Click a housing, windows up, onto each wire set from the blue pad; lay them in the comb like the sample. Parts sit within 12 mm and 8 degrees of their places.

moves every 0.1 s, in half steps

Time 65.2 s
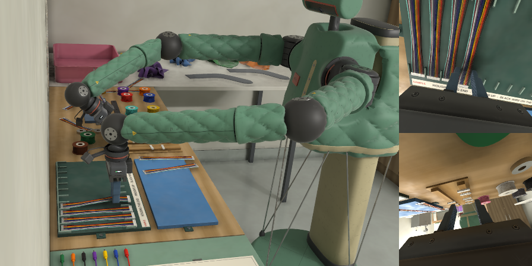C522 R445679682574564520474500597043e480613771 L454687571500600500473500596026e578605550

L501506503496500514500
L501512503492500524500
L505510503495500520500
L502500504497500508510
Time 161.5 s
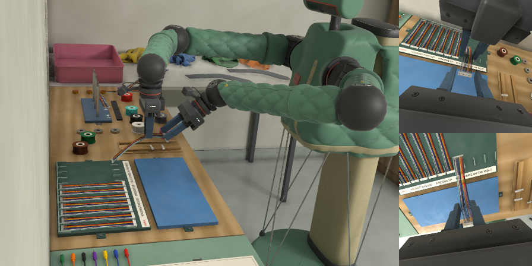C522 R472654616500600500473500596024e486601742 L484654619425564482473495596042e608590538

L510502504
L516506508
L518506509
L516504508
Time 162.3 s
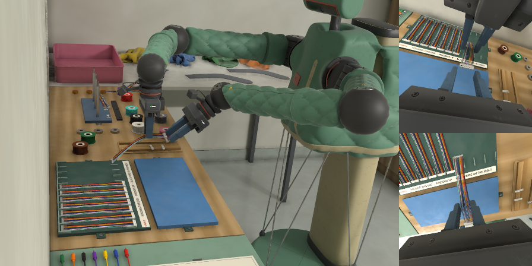C522 R472654616500600500473500596024e486601742 L488656620425564482473495596039e609591537

hold
L502496504
hold
L501496503
L494496501
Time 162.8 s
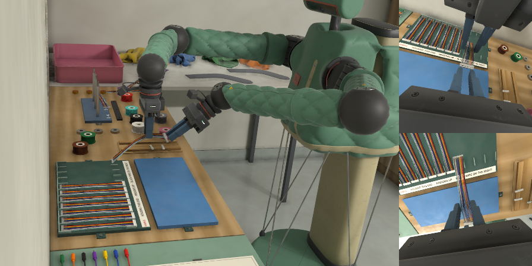C522 R472654616500600500473500596024e486601742 L488656620425564482473495596016e609592537

L491496499e492496502
L488496500
L487496499
L485496498
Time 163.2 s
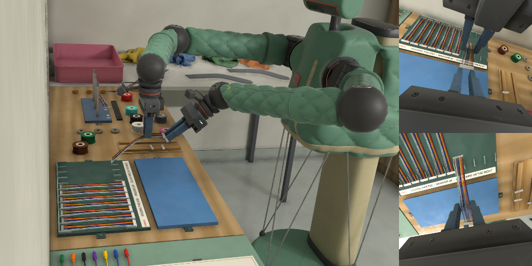C522 R472654616499600500474500596024e486601742 L487656620425564483473495596016e608590538

L484496495
L486496496
hold
hold
hold
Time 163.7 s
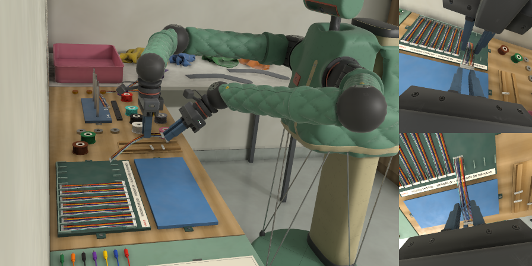C522 R471654616498600500474500596024e486600742 L486656620426565483473495596016e608590538

L497496501
L505498503
L511498505
L516498505
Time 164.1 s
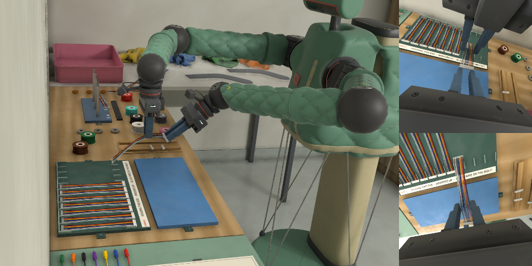C522 R472654616500600500473500596024e486601742 L487656620425564483473495596016e609591538

L513496506
hold
hold
hold
R471504494 L515500498498500499506
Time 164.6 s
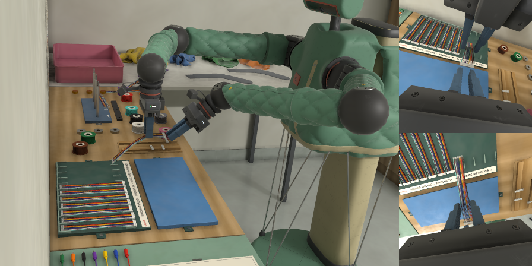C522 R472654616500600500473500596024e486601742 L488656620425564482473495596016e609591537

R440510484 L530504490497500501518e524506491
R418516477 L530508478496500500500
R407518475499500502500 L519512469494500499524
R403520475 L510512464494500499500
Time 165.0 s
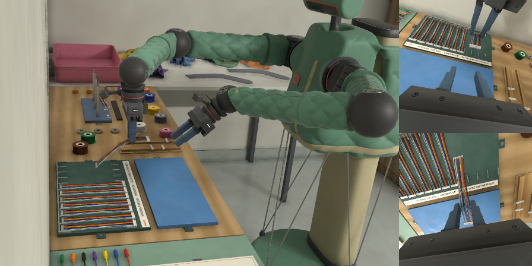C522 R458657611501600501473500596024e488603734 L493658616426564481473497596045e615593536

R400522476 L508512468494500499500
R410524477499502502500 L507506481
R420528481
R456540492
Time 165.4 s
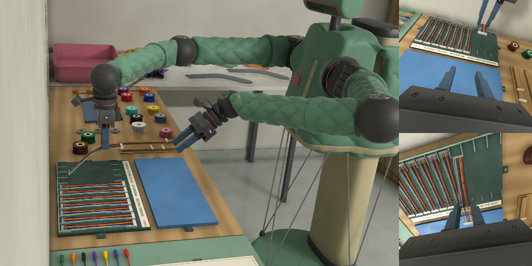C522 R440662606501600501474500597024e494607720 L494660611426564479473500596045e619595534

R492552502
R518560509
R527556510 L501496503
R525556509
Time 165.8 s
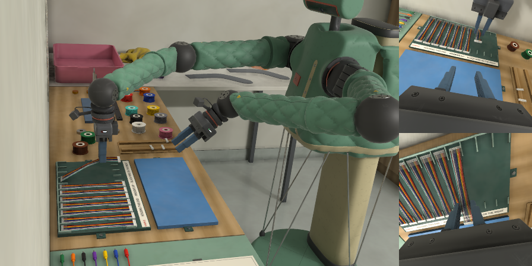C522 R439675606500600500474500597024e494613722 L494660612426564479473500596045e619595535

R517554506
R510550504
R505542503
R504524505
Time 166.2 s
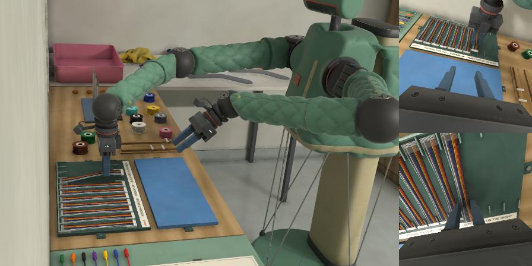C522 R441686607500600500474500597024e493619723 L494660611426564479473500596045e619595534

R502506504
hold
hold
hold
hold
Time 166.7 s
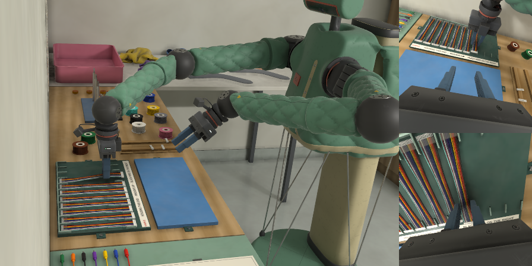C522 R441687607500600500474500597024e493620723 L494660611426564479473500596045e619595534

R503496502 L501496503
R504494500
hold
hold
hold
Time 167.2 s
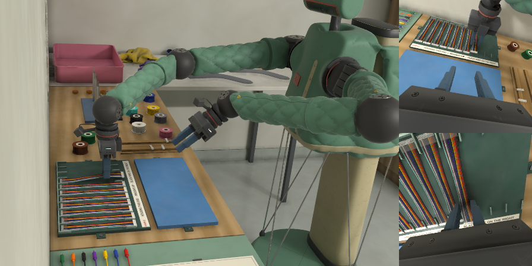C522 R442687606500600500474500597024e493620723 L494660611426564479473500596045e619595534

R501506506496500514500
R500512507493500526500
R500508507495500520500
R501500503497498508510
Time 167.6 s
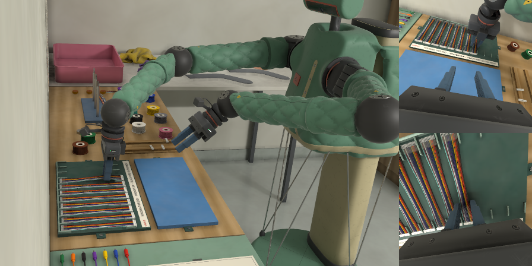C522 R442689607488599497474500597024e491619728 L494660611426564479473500596045e619595534

R501498503499500502508
hold
hold
hold
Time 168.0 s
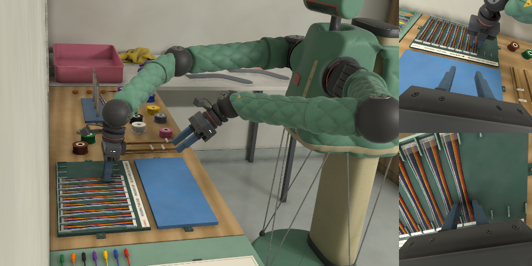C522 R441689607488599497474500597032e491619728 L494660611426564479473500596045e619595534

hold
hold
hold
R502464501 L501502522
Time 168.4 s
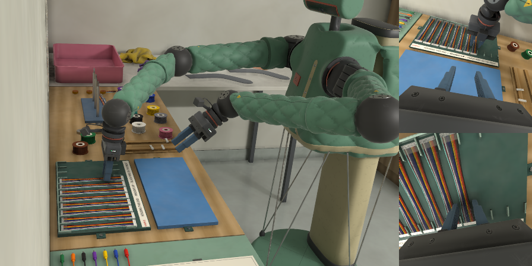C522 R441689607488599497474500597032e491619728 L494660611426564479473500596045e619595534

R502430501500502500500 L498506541e452494513
R501398503500520500500 L497506554e441492515
R503388507499542497500 L497506554e444494515
R504380505499558497500 L499508551e445500517
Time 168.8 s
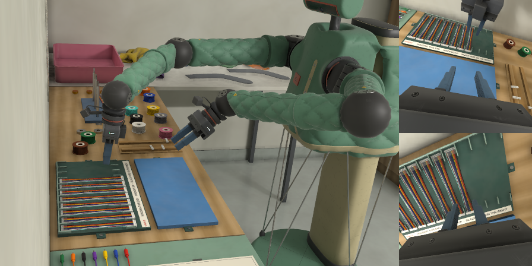C522 R441672607488599498488500599032e490609728 L493662620426564479473500596045e609593537

R501384510501566498500 L499508551e445500517
R497394536501576498500 L498508553e440502521
R490412569499584497503 L498510553e443504519
R480442608498586499500 L496508556e441504523
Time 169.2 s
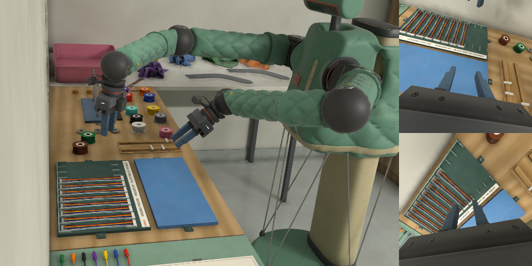C522 R440651614490599504539500592034e490597732 L493664630426564479473500596045e598592541

R477476632498584499500 L497508554e442504525
R474494641498580499500 L496508552
R474498644499580497500 L497510550
R477500636499578497500 L498508548
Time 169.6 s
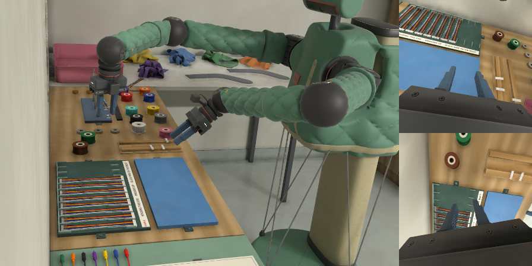C522 R435648641494600507583501555035e483595756 L492667641426564479473500596045e586592546

R477498636498578499500 L500508549e446506530
R476498641498580499500e489506609 L498508553e442502532
R476498641498578499503 L497508554e442506532
R475496640498578499500 L496506552e446510530
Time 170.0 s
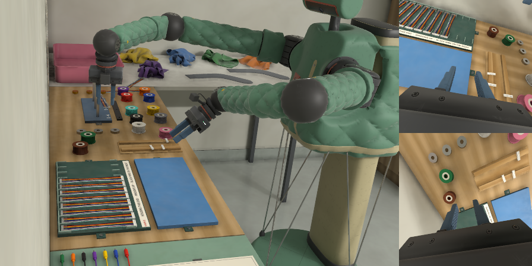C522 R430648669499600508600501502035e480595782 L491669651426564479473500596045e575593553

R476498638498580499500 L499510551e447512533
R473498639498580499500 L499510551e447512536
R474496637497578501500 L497508550e448512538
R474494637499578502500 L496508552e448512538
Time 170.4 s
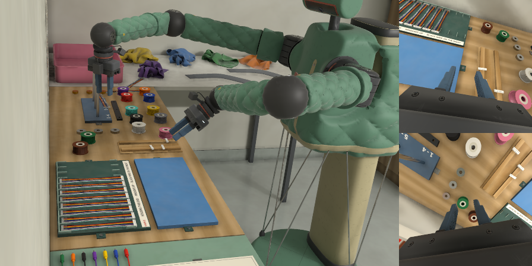C522 R424648697503600505586500449038e482595806 L490671661426564479473500596045e565594560

R475496640499580502500 L498510553e448514538
R473498639499580502500 L500510554e449514541
R473498639499580502500 L499508551e451512540
R474498637500578500500 L497508550
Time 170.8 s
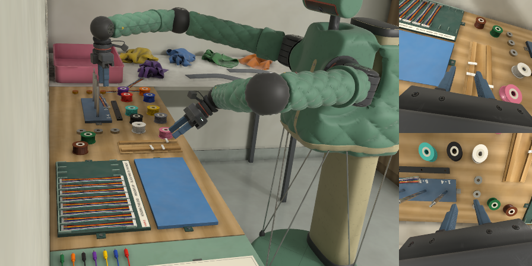C522 R418648726504600502544500410038e488596829 L489674672426564479473500596045e555596568

R475496635500576500503 L496508549
R474496637501578503500 L498510548e456518544
R473496634501578503500 L500510549e457514546
R473496634501580503500 L498508548500500500500e460514541
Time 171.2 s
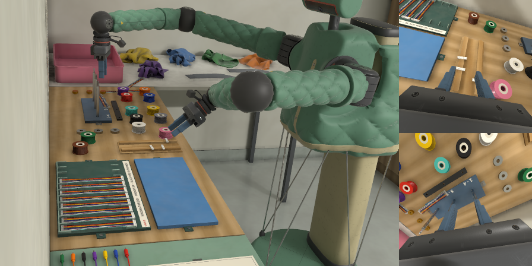C522 R412648753503600499491500400041e496597847 L488676682426564479473500596045e546598577

R474496637502580501500 L498508548e461518544
R475496635503578502500 L499508547e464520543
R474496637503580502500 L499508544e467516538
R473496634503578502500 L500504526
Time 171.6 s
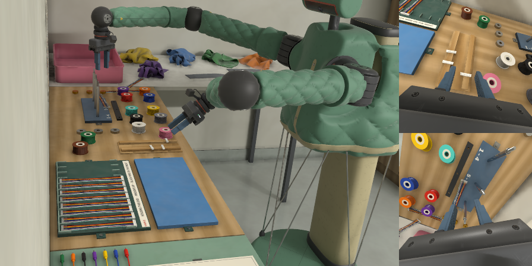C522 R406648782502600499438500421041e505598861 L487678692426564479473500596045e538601586

R474498630502576501500
R480516612502566501500
R486540588502552501500e511520516
R491568553502532501500e499522502 L501498498
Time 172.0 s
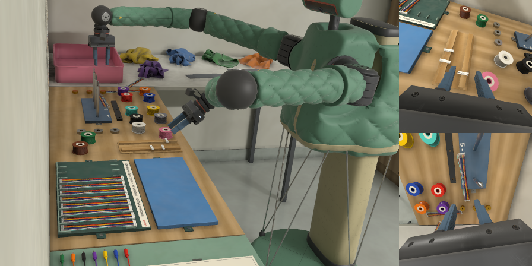C522 R401652806501600499409500458041e511601870 L488678693426564479473500596045e537601587

R496582521
R502594501
R502590497
R504582498
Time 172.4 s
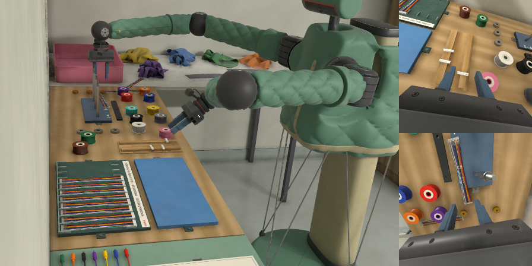C522 R400668809501600499407500463041e511606870 L487679693426564479473500596045e538601587

R503564499
R503534499
R504510498
hold
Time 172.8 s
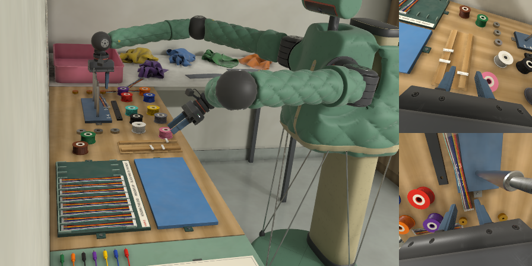C522 R400680809501600499407500463041e511610870 L487679694426564479473500596045e537601587

hold
hold
hold
R501496498
R500494496 L502498497
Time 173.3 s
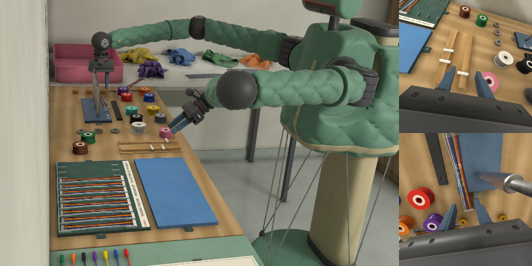C522 R400680808501600499407500463041e511610870 L487679693426564479473500596045e538601587

hold
hold
hold
R502516501498500499500 L495516497
R502534501496500500500 L487534494e494528506
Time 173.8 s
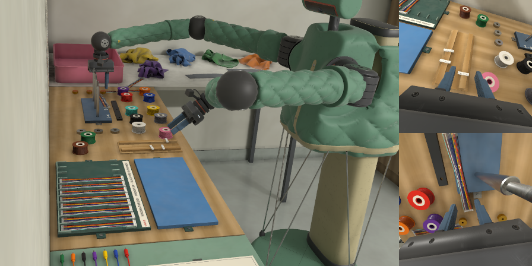C522 R400681808501600499407500463041e511610870 L487680693426564479473500596045e538602586

R501540503494502499500 L487540494500498500500e492528505
R502530501 L489532495e492522509
R502524501498500499500 L495526497
R503516499 L497518498
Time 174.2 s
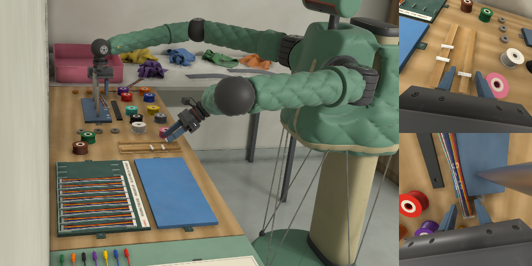C522 R400689809502600496407500463041e510613870 L484687692426564478472501596045e537606587

R503508499 L501510498
L501502498
hold
R503496499500500500460 L501496498500500500460
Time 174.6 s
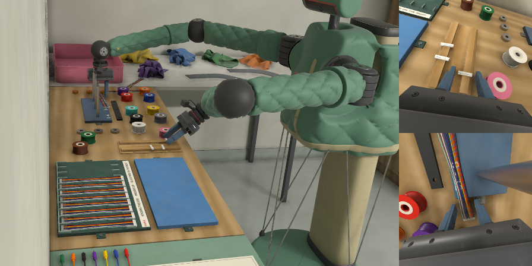C522 R400691809502600496407500463041e510613869 L484689692426564478472500596045e537608587

L503496499500500500460
L503498499500500500460
L503498499500500500467
hold
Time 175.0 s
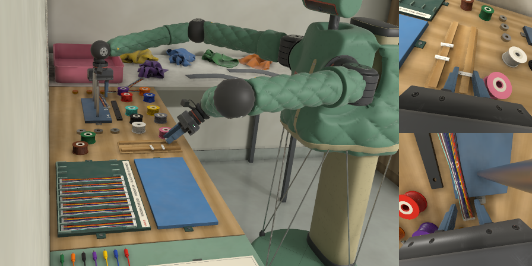C522 R400691809502600496407500463041e510613869 L484689692427564478472501596032e537607587

hold
hold
hold
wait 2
R502464497
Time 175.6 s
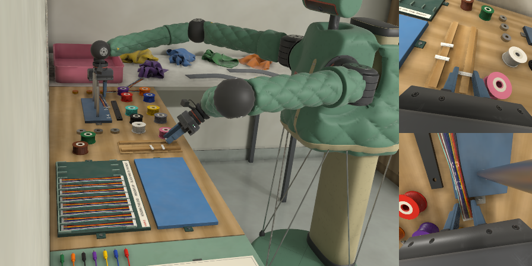C522 R400690809502600496407500463026e510613869 L484689692427564478472501596032e537607587

R503430495
R506396494
R507384493
R510374492e495460490
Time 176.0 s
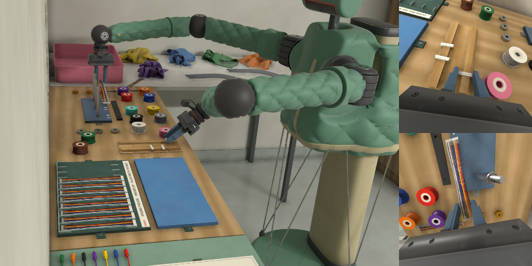C522 R400670808502600496407500463026e511608871 L484689692427564478472501596032e537607587

R519384495 Le497502505
R551404506
R581434510500496500500
R593472490500476500500
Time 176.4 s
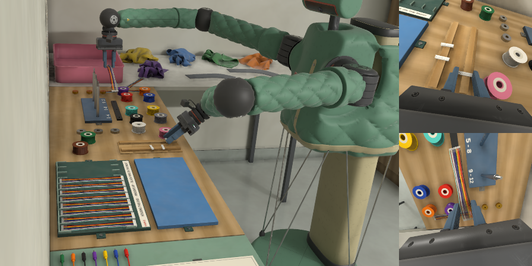C522 R409654809501600496407500463026e518601877 L484689692426564478472501596032e536607588

R586486452500452500500 L502494501
R567498407501430498500 L501478498
R550500378501416498500 L500460496
R542500368501408498500 L503450488e510472487
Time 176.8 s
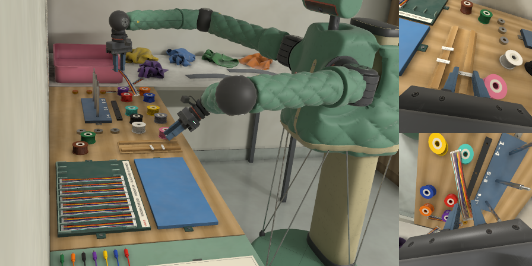C522 R424653790503600498438501421026e518601877 L484684692427564478472501596032e537605587

R541498370500406500500 L506450483e514468481
R543496369499406502500 L510454473e522476472
R542496371499408502500 L512464462e528480466
R542498368499408502500 L511472455e535484456
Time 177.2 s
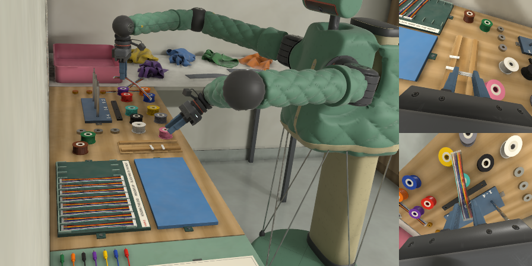C522 R432653763503600500501500400026e508600866 L485676686426564478472501596032e542599581

R539498369500408500500 L512478454e535488458
R539500372500410500500 L511480452e537492459
R539498372498408499500 L511478452500500500500e540488459
R541498370497408501500 L513478452e542488458
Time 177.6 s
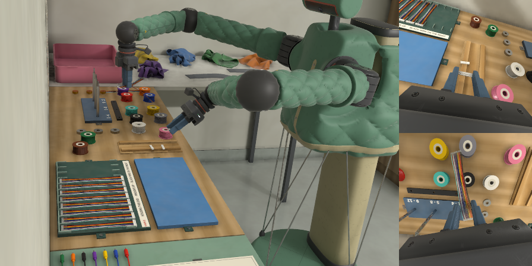C522 R440654737503600502561500421026e498599851 L487672676427564478472500596032e550596573

R542496368497408501500 L513478452e543490456
R541498370499408502500 L512478454e543492461
R541498370499408502500 L512478454e545492457
R538500373500410500500 L512480454e547496458
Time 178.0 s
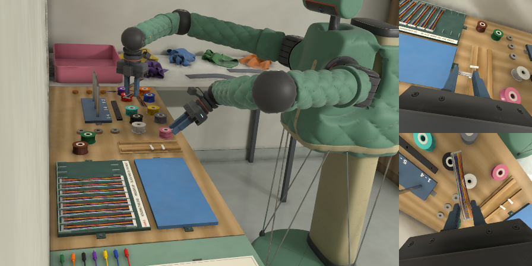C522 R448654710500600502597500474026e489599832 L489668666427564479472500596032e559593564

R541496370498408499500 L511476452e549492460
R541500370498408499500 L512480454e548494464
R541498370497408501500 L512478454500502500500e552494466
R540498372497406501500 L512478454e554496463
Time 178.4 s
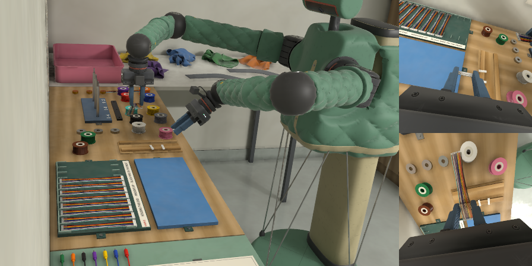C522 R456654684499600501592500538026e482599810 L491665656426564479473500596032e570591556

R540496372498406499500 L511476455e553498464
R540498372498408499500 L513478456e551498468
R540500372498408499500 L513480456e551500471
R537498375497410501500 L510476457e551500471
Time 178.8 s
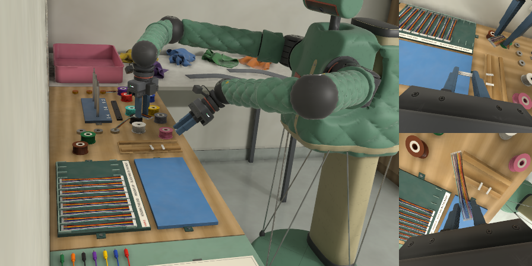C522 R464654656500600501549499587026e480600785 L494661647426565479473500596032e582589549

R540498374497408501500 L510476457e553502472
R537498379500412500500 L510478457e555500473
R538498382500414500500 L510478457e552504476
R530496406498430499500 L501478456e550500477
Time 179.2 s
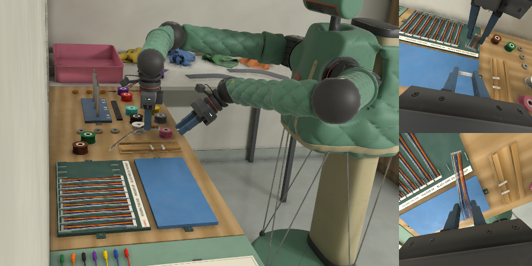C522 R471655632500600501490499600026e481601760 L495656637426565479473500596032e594589544

R522496434497448501500 L492480460
R512498470497472501500 L476486466
L465488473
R501496503500500500500 L458492481
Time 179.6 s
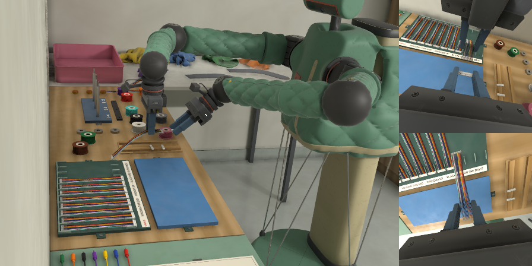C522 R473655625500600500473500596026e483602752 L490654630427565479473500596032e599588541

L460494489e485502505
L475496494e489498503
hold
hold
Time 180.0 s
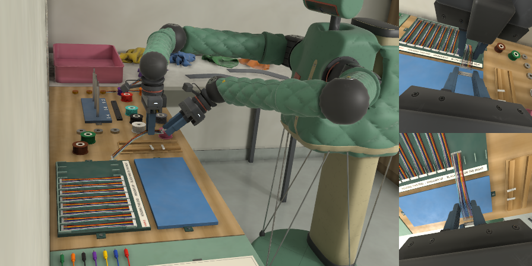C522 R473655625500600500473500596026e483601751 L485654628426565479473500596032e598588542

hold
hold
hold
R500498504 L500498504
R500498507 L500498507
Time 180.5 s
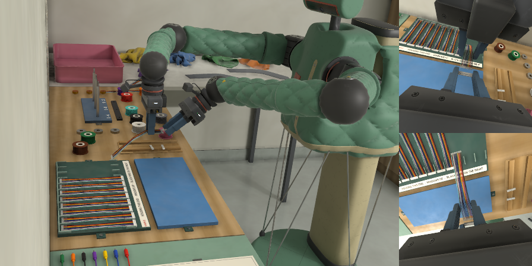C522 R473655625500600500473500596026e483601752 L485654629426565479473500596032e598588542

hold
hold
hold
L494496501
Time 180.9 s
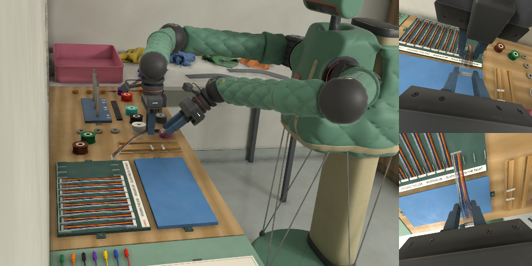C522 R473655626500600500473500596026e483601752 L485654629426565479473500596032e597588542

L490496501500502500500
L490496501
L493496500
hold
